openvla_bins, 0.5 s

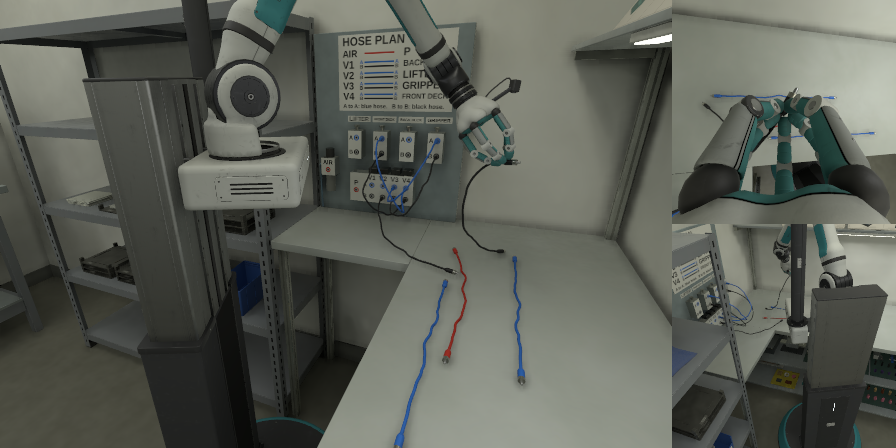R 379 -153 836, 52 85 -7, -84 50 -18, 11, tips 0 -13 147, 13 -4 146, 8 10 147, -8 11 147, -12 -5 146. Base. Camera 530, -2 -93 -37

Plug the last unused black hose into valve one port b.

148 42 170 125 92 85 0 128 128 128 128 128 128 128 128 128 128 127 128 128 129 128 128 128 128
